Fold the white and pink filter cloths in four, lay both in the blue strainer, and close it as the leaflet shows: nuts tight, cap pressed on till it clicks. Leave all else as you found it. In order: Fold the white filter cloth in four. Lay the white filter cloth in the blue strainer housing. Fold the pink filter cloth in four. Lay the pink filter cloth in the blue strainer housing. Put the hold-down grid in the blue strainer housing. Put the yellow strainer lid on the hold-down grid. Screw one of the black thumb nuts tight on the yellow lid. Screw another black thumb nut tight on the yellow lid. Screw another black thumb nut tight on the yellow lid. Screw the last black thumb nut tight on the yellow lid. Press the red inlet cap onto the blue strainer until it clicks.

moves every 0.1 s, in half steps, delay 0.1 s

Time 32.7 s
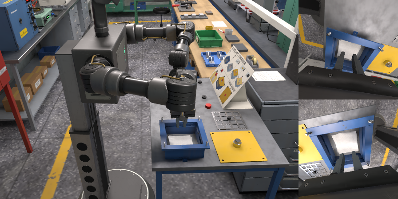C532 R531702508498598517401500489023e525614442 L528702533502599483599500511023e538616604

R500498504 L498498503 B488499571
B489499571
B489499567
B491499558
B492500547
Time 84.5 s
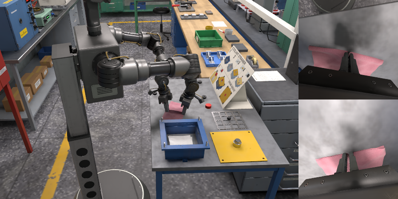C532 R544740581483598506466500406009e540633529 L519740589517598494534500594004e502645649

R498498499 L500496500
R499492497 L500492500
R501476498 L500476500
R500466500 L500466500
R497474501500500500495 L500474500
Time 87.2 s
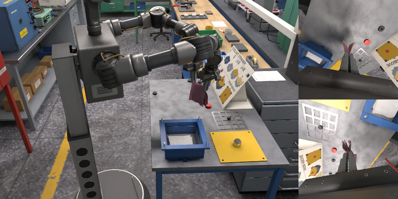C532 R572686563492598516411500455004e545600502 L560687586507598484589501545004e508605634

hold
R499500502498502499500
hold
hold
hold
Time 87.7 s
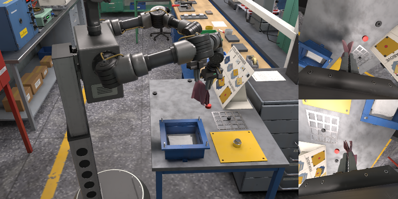C532 R573685563493599515409500457004e545600502 L562685586507599484590500543004e508604632

hold
B501500495
B503500482
B505500466
R503500495 L501500494500502500500 B507500451
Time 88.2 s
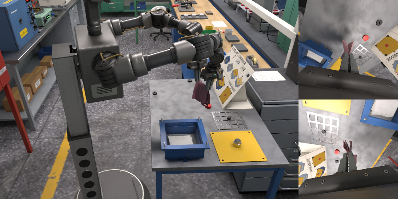C532 R573685559493599515408500460004e543600497 L564685582507598484592500540004e513604628

R503500490 B510499439
R502500492503500499500 B511499430
R500500496 L500500496 B512499427
B511499429
B511499434
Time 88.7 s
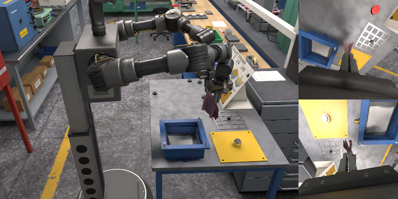C532 R577685522497598517402500483004e532600467 L573685547503599483599500517004e535604603

B509499443
B507500455
L500500504 B505500469
R499498506 B502500486
R501498507 L501498507
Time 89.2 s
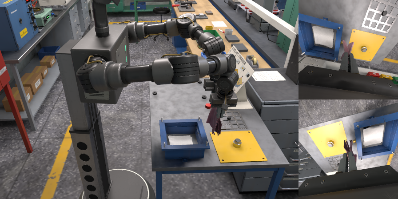C532 R574685496500598518400501500004e522600452 L574685522500599483600500500004e544604587

hold
hold
R500500500
hold
hold
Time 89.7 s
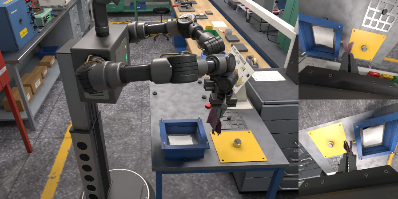C532 R574685497500598517400500499004e522600453 L574685523500598483600500500004e544604587

hold
hold
hold
L500500500
hold
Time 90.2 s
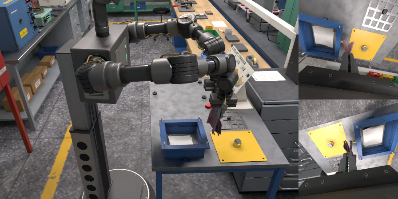C532 R574685497500598517400500499004e522600453 L574685523500598483600500500004e544604587

hold
hold
hold
R500504500 L500502500
R502524501 L500524500
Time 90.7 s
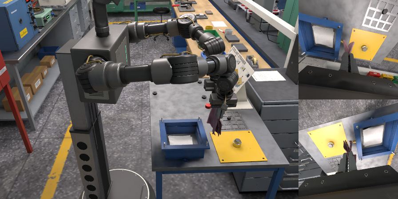C532 R574685497500598517400500499004e522600453 L574685523500598483600500500004e544604587

R502550501 L503550499
R502578501 L500580500
R495594502 L496594500
R462584502 L463584500
R427562500500500500500 L429560499
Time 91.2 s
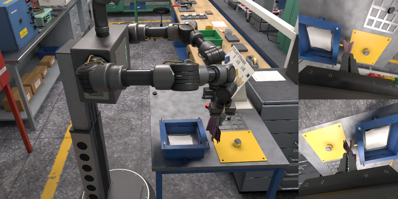C532 R573702498500598517400500499004e524612452 L573702523499599483600501500004e546617587

R402536498e477516439 L400536499e506520526
R391526498e473510437 L388526499
R395528499e476514445 L394528500500498500500
R406540500 L406540500
R418552500 L418552500
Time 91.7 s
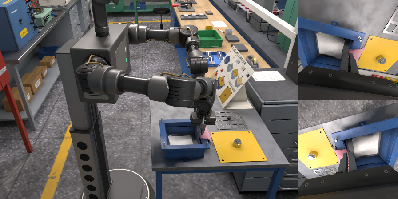C532 R549712497501598517400501499004e518617438 L548712522501598483600499501004e547623591

R424560501 L427560500
R431558500 L432558499
R436552500 L434552500500502500500
R441544499 L440544501
R445536499e494526494 L447536500
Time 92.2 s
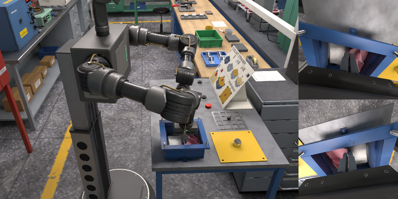C532 R531726497500598517400500499004e515629433 L530726522500598483600500501004e545635588

R453530501 L454530500
R461522501500500500510 L461524501500500500510
R477512501 L477512501e496506491
R489504499500500500519 L488504500500500500519
R496498500 L497496501
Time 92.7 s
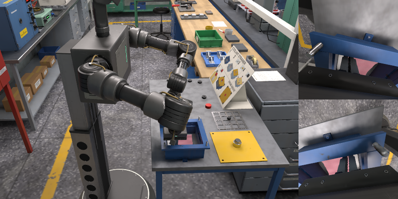C532 R521732497500598517400501499020e514632432 L521732522500598482600500501014e544639585

L497496501
hold
R500498500
hold
hold
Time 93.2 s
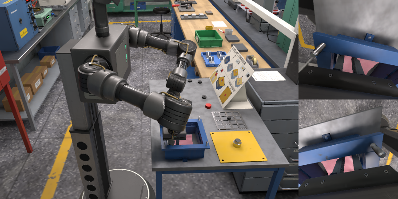C532 R521731497500598517400500499023e514632432 L521731522500598483600500501023e544639585

hold
R497476501 L497478501
R497452501 L497452501
R506428501 L506428501
R516416500 L518416501
R529406502 L530406501
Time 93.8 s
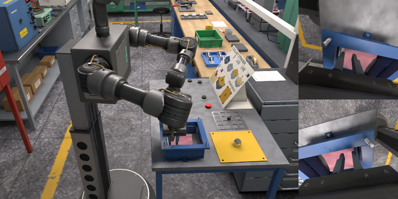C532 R521721497500598518400501499023e514622431 L521721522500598482600500501023e545630586

R534410501e498422503 L534408501e504422514
R531426502 L530426501
R521448500 L521448500
R509474500 L509474500
R505490498
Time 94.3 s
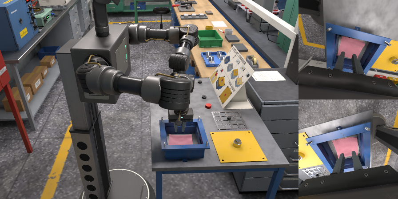C532 R528702497500598517400500499023e513609431 L528702522500598482600500501023e546616589

hold
hold
hold
L500500500 B500500497
B500500486
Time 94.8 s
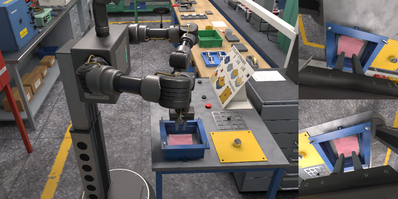C532 R528702497500598517400500499023e513609431 L528702522500598483600500501023e546616589

B500500471
R497500496 B500500456
L498500495 B500500444
B500500434
L497500498 B500500428
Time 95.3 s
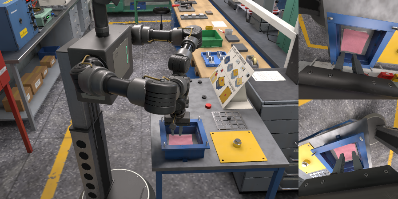C532 R520702483503599517401500513023e492609418 L523702508498598483599500486023e551616569

R498500499 B500500426
B500500425
B500500428
B500500435
B500500445
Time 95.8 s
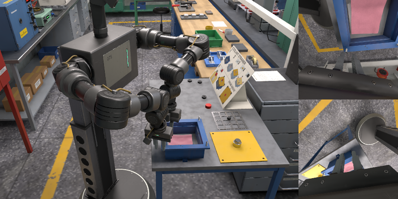C532 R499702461507598516408500539023e455609406 L508702484493598484592500461023e551616536

R501498503 B500500458
R503498504 B500500472
B500500487
R504500505 L505500503
hold
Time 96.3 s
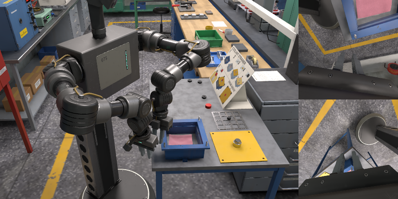C532 R488702454509598515413500549023e442609404 L500702475492598485587500451023e550616525

hold
hold
hold
L517504514
L540508534501502498503
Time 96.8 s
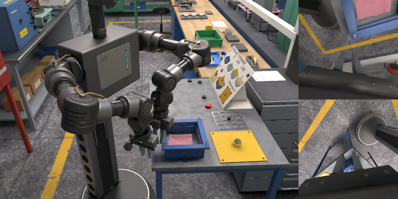C532 R488702454509598515413500549023e443609404 L501702476491598485587500451023e551617526

L569508557503504499500
L588504572504506497505
L600500584504508497500
L603500586504508497500e562486606
L603500586505506498500e556484609
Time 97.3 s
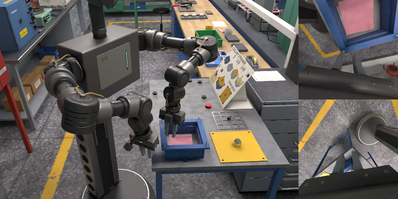C532 R489702454509598515413500549023e443609404 L521703492493599487585499447028e565616547

L603500586505506498504e545486608
L605498587505508496500
L607500588505508496500
L607500588504508497500
L605500587504506497504
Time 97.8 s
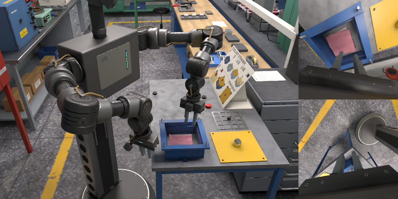C532 R489702454509598515413500549023e443609404 L547703514494599491581500441032e575614575

L605500587505506496500e509490594
L602502585505506496500e503490584
L601514582505506496500e501500576
L596532579505508496504e499516559
L590558573505508496500e499530543
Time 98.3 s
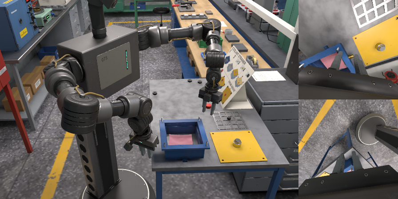C532 R488702454509598515413500549023e443609404 L574705535496600495578500437040e576614597

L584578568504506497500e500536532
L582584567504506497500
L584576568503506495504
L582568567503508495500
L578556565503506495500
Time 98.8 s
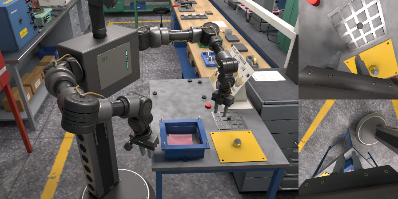C532 R489702454509598515413500549023e443609404 L595724553498600499573500432044e576624603

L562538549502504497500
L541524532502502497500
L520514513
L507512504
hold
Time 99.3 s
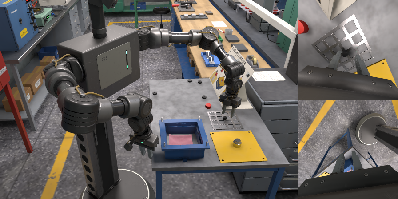C532 R489702454509598515413500549023e443609404 L607731563500600500571500430044e575628603

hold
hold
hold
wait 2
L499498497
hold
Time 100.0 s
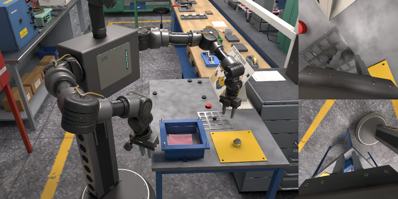C532 R489702454509598515413500549023e443609404 L607732563500600500571500430044e575628602

hold
hold
L478486502
L455468502
L427448503
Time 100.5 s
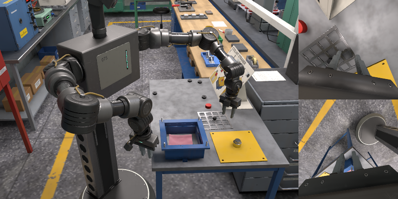C532 R489702454509598515413500549023e443609404 L604730562500600500571500430044e575626606

L410444500e494460547
L422478500499502502500
L447520500
L476548502
L493550501
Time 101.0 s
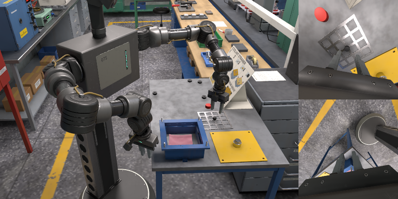C532 R488702454509598515413500549023e443609404 L587726563500600500571500429044e574624612

L500536500
L498520499
hold
hold
hold
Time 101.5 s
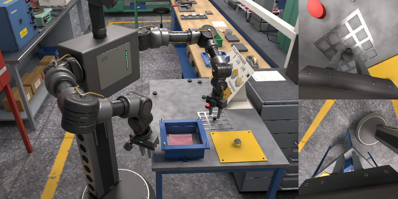C532 R488702454509598515413500549023e443609404 L587732563500600500571500430044e574627610

hold
hold
L504506505
L508512507
L506518506
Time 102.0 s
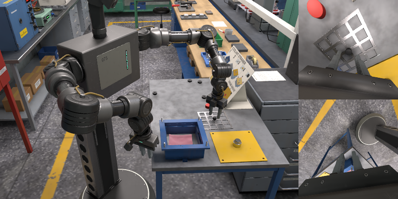C532 R488702454509598515413500549023e443609404 L588733563500600500571500429044e574628610

L503520502
L500526500
L500528500
L500520500
hold
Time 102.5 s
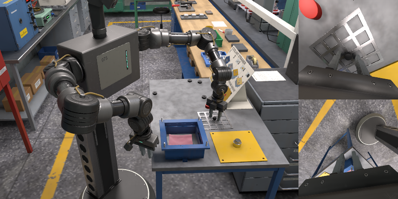C532 R489702454509598515413500549023e443609404 L588739564500600500571500429044e574631609

hold
L497500501500500500460
L499500502500500500460
L499500502500500500461
hold
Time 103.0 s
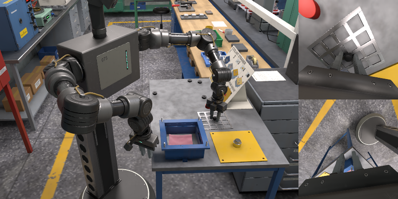C532 R489702454509598515413500549023e443609404 L588740564500600500571500429022e574631609

hold
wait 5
L499476502
L499446502
L501408498e498444524
L499382497e497430526
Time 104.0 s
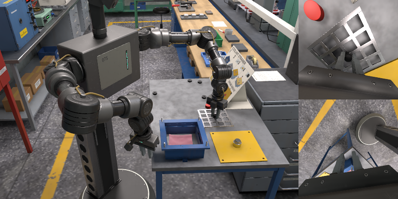C532 R489702454509599515413500549023e443609404 L588731564500600500571500429021e574626612

L498366499
L493366492500502500500
L471400470
L442438440
L418470417e512478429
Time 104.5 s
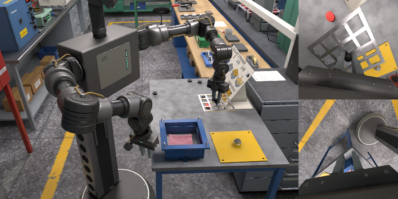C532 R489702455509599515413500549023e443609404 L583704559500600500571500429021e573612614

L407486404500502500500e514484409
L404494402e512492397
L401496403e507498389
L402496406e501498384
L403498407e494498380
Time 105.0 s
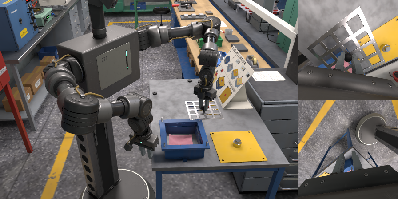C532 R489702454509598515413500549023e443609404 L559703535500600500570500429021e576610588

L402496406500502500500e484498369
L403498407e473488368
L409502410e464480372
L421510424e464490393
L450522454499502502500e475512433
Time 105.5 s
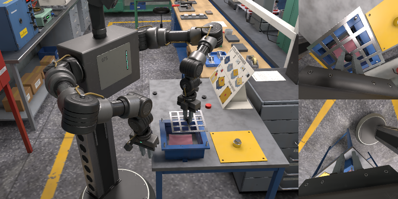C532 R488702454509598515413500549023e443609404 L536704512500600500570500428021e569608556

L481532485e491526472
L500530500e502524497
L503516504e499514497
Le500506500
L498498499
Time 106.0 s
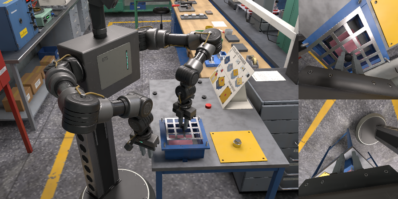C532 R489702454509599515413500549023e443609404 L534710510499600500569500428021e568613552

hold
hold
hold
hold
L502518501
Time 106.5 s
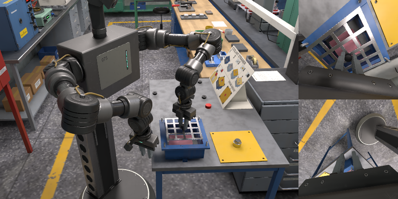C532 R489702454509598515413500549023e443609404 L534710510499600500569500428021e568613552

L501538498
L501550498
L501548498
L499540502
L499528502e497520494
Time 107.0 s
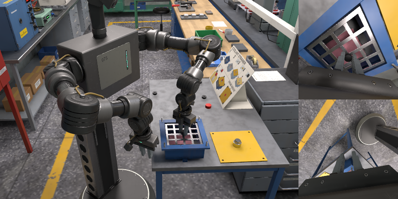C532 R489702454509598515413500549023e443609404 L534722510499600500569500428021e567623551

L499512502e497506494
hold
hold
hold
L500502500500500500519
hold
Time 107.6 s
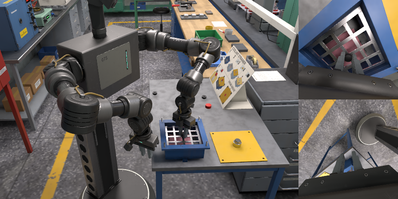C532 R489702454509598515413500549023e443609404 L534724510500600500569500428021e567623550

hold
hold
L500498500
L500480500
L500458500
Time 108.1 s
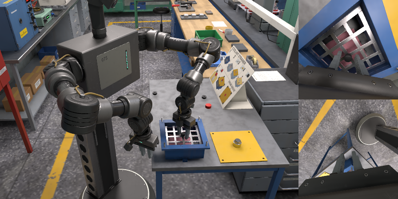C532 R489702454509598515413500549023e443609404 L534724510500600500569500428040e567623550

L499436502
L497424501
L498432499
L500452500
L502478501
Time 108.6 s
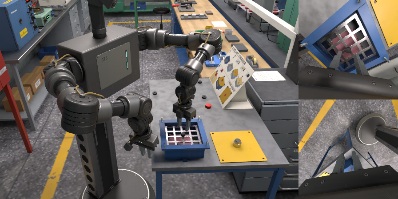C532 R488702454509598515413500549023e443609404 L534708510500600500569500428040e568611553

L500492500
hold
hold
hold
L522490501501512498500e503480511
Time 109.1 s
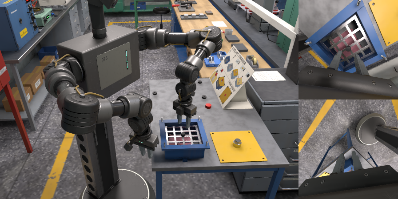C532 R489702454509598515413500549023e443609404 L534706510500600500569500428040e568611553

L552482502502528497505
L590482503503548495500
L614492505504564493508
L633498504503572490500
L639502502501576489504
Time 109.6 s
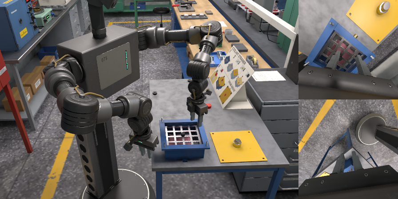C532 R489702454509598515413500549023e443609404 L557703510505600502532500405049e570606560

L635520500501576489500e508500523
L628542501500578488504e507514513
L615570500498578487500e511548513
L604588499497578489504e514572517
L599582499496572491500e513576519
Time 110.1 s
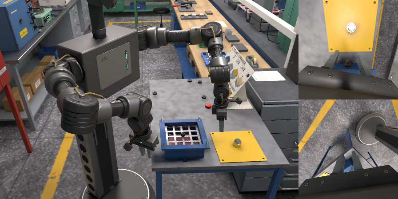C532 R488702454509598515413500549023e442609404 L587716510513599495466500406061e572613564

L599562499494566490500e507564516
L582538500495552493500e505546512
L557524500497536494500e503536506
L529514498497518496500
L508512498
